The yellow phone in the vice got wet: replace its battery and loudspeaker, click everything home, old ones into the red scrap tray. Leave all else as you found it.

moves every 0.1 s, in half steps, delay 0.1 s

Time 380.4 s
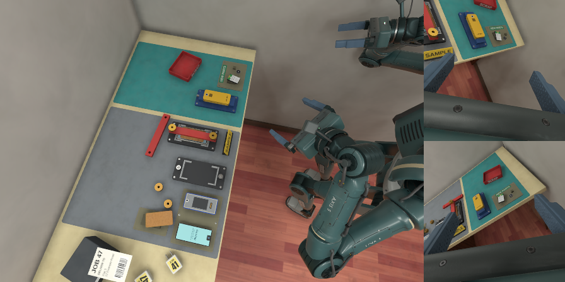C569 R601634393413541528541528587110e666676412 L554635320465559573570464562110e572660231

hold
B500501500
B501504501
B503508503
B505512505
B506515506
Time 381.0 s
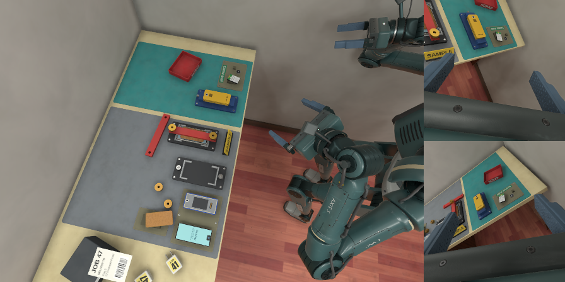C569 R599634392413541528541528587110e664676411 L553635319464559573569465563110e571660229

B508519507
B509523508
B510526509
B511529511
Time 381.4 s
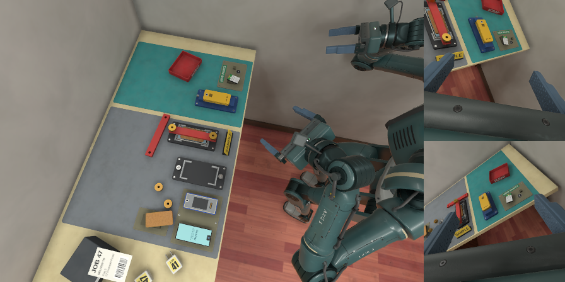C569 R590634386412541526539528588110e655676406 L545635312463559572568465564110e565660223

B512531512
B513534512
B514536513
B514538514
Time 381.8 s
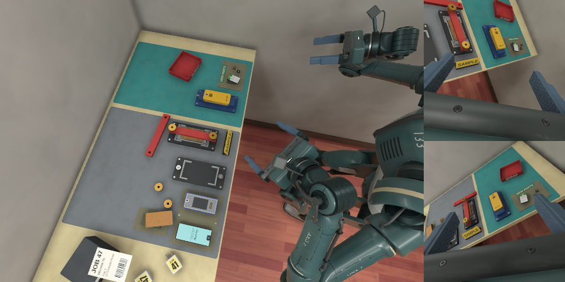C569 R576634376412541523536528589110e640676398 L533635300461559571566464566110e557660212

B515539515
B515540515
B515540515
B515541515
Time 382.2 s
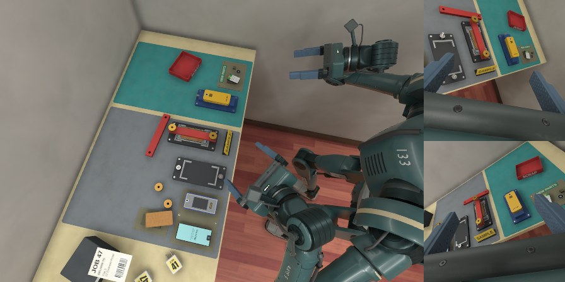C569 R558634362411541519533528590110e621676387 L519635285458559569563464569110e546660198

B516540514
B515540514
B515539514
B514538514
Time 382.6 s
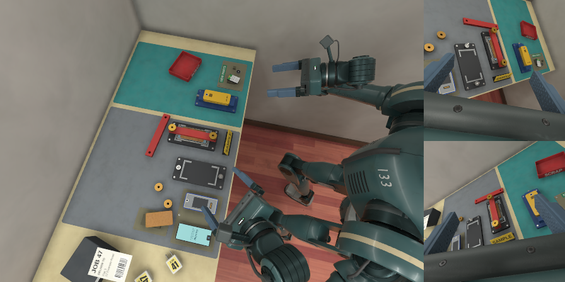C569 R541634347410541516529528592110e603676375 L504635269455559567560464572110e535660183

B514535513
B513533513
B512531512
B510529510
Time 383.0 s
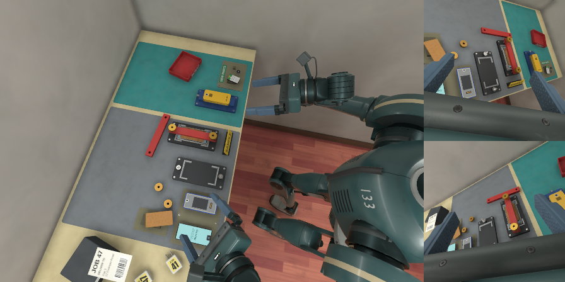C569 R525634333410541512525528593110e586676364 L492635253452559565557464574110e526660169

B509526509
B508522508
B508518507
B506514505
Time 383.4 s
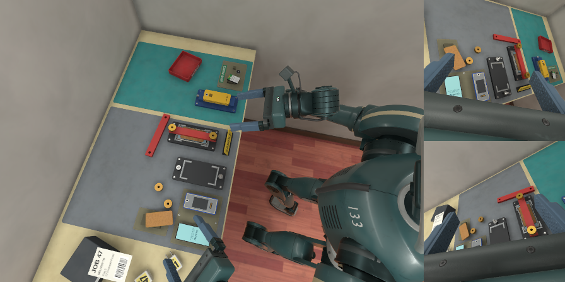C569 R515634322409541510523528593110e575676355 L484635242451559564555464575110e521660158

B504510504
B502507503
hold
hold
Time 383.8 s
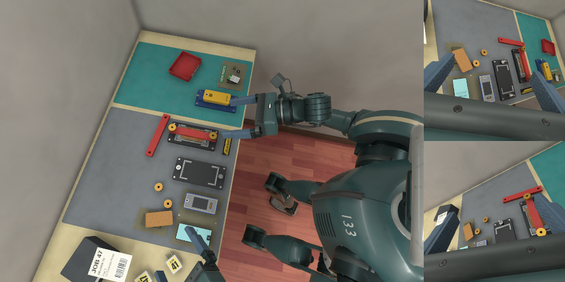C569 R510634318409541509521528594110e570675351 L481635237450559563554464576110e518660154

hold
hold
hold
hold
R499502503502500499500
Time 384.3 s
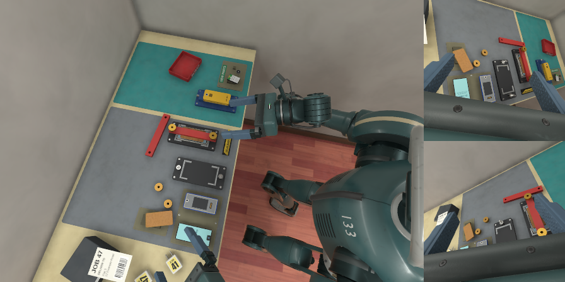C569 R510634318409541508521528594110e570676350 L480635237450559563554464576110e518660153

R492508507504498499500
R483518512509496495500e518498524
R475530521512494492500e532492540
R471542533516494491500e544488553
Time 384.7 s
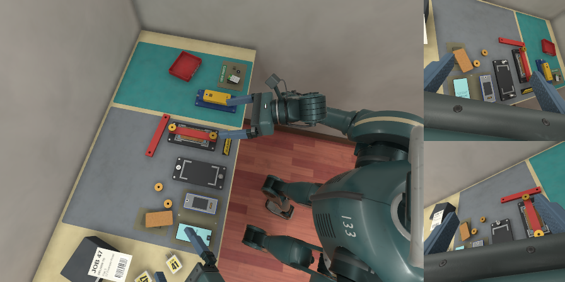C569 R508637320410543509520523595110e571676352 L480635236450559563554464576110e518660153

R468554544517492488500e556488557
R468568557516492484500e567484563
R472576570515492482500e575478562
R479582585513494481500e583472561
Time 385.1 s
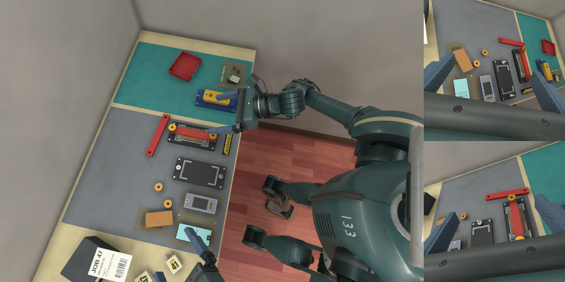C569 R501649330414550509517511598110e582673364 L480635236450559563554464576110e518660153

R489584596509496482500e588468558
R499584606508498485500e593464552
R511578612504502486500e589462542
R519566611503506489500e582462532
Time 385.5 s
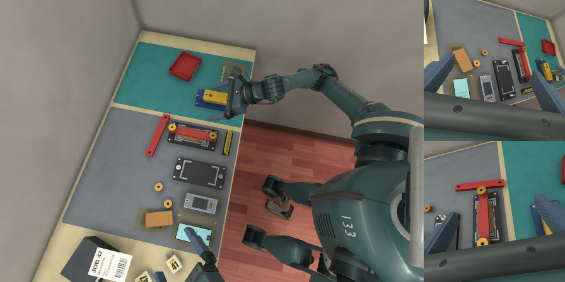C569 R500666350420559511515502599110e600666376 L480635237450559563554464576110e518660153

R525554603501506491500e573464525
R527542590502506493500e562470518
R526530574501506496500e548474512
R519520553499506498500e534480508
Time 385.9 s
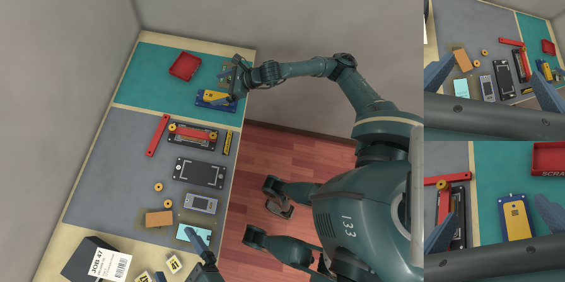C569 R505676371425564515520500598110e615659381 L480635237450559563554464576110e518660153

R510510530
hold
hold
hold
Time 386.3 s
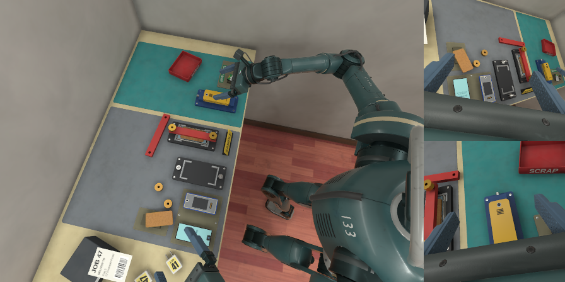C569 R507678377425564516522500598110e620656382 L480635237450559563554464576110e518660153

R500510500502500499489
R500522500502500499460
R498540501501500502500
R496552501501500504472
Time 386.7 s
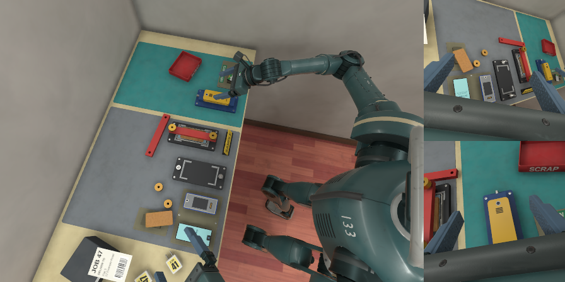C569 R507681377425564517522499598092e620657382 L480635237450559563554464576110e518660153

R497556503
R497550503501500502500
R496534501
R498520501
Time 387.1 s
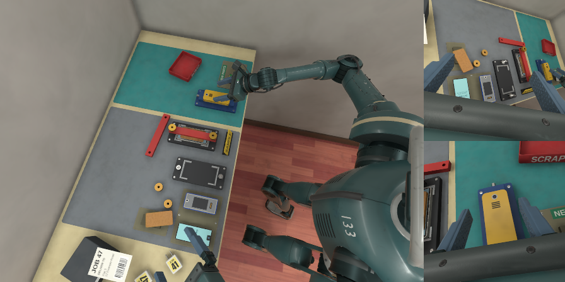C569 R507692377424563517522499598068e621661381 L480635237450559563554464576110e518660153

R500506500501500502500
hold
hold
hold
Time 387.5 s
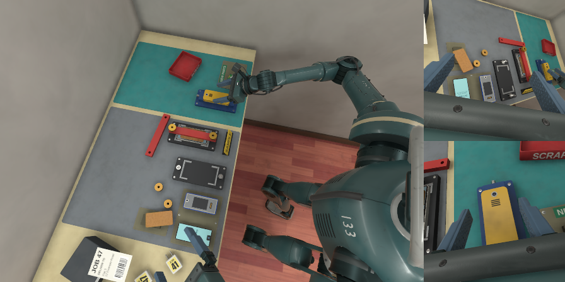C569 R507693377423562517522499598068e622662381 L480635237450559563554464576110e518660153

hold
R499508503500500500492
R499516503
R501522502
R500522500498500501500
R500520500
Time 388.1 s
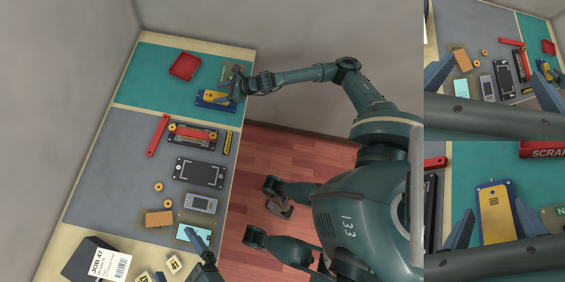C569 R506696377423562517522499598060e622663380 L480635237450559563554464576110e518660153

R498516501
hold
R500502500
hold
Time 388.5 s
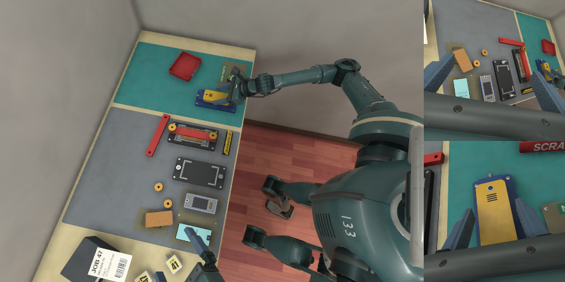C569 R506699378423562517522500598060e622664380 L480635237450559563554464576110e518660153

R500500500500500500460
R500500500500500500460
R500500500500500500460
R501500502500500500460
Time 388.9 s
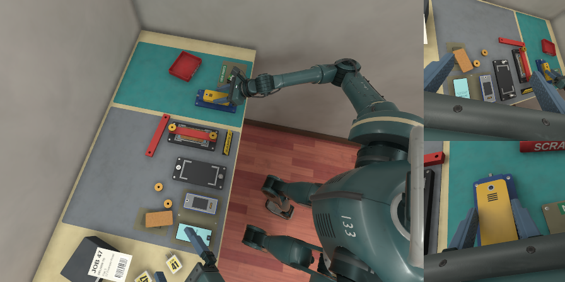C569 R506699377423562517521500598048e622664380 L480635236450559563554464576110e518660153

R501500502500500500490
R501500502500500500490
R501500502500500500490
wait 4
R501490502
R501480502
R501468502
R498462501
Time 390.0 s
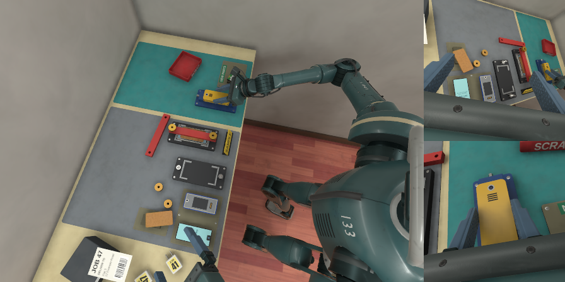C569 R506698377424562516521500598047e622664380 L480635237450559563554464576110e518660153

R486466502
R470466505
R439480512502500499500e439504494
R411496516
